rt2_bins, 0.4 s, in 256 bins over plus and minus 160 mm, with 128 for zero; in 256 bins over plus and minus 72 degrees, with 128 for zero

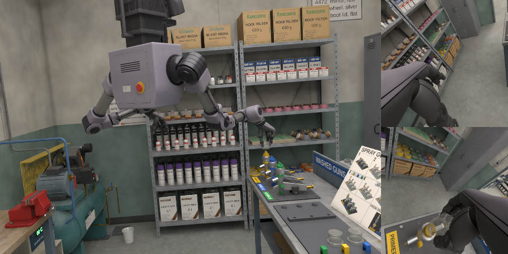R 694 -200 220, -1 -1 -100, 98 -18 -1, 37, tips 14 19 124, 23 71 125, 5 71 125, -12 43 56, -28 40 51. L 401 362 323, 0 0 -100, -100 0 0, 96, tips 15 12 123, 26 -105 124, 5 -106 125, -16 -106 122, -40 -102 103. Base. Camera -932 -1012 583, 76 64 -13, 64 -77 -8

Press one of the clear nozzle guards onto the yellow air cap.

0 130 129 118 128 127 129 195 128 128 128 128 128 128 128 128 128 128 128 128 128 128 128 128 128 128 128 128 128 0 128 128 128 128 128 128 128 128 128 128 128 128 128 128 128 128 128 128
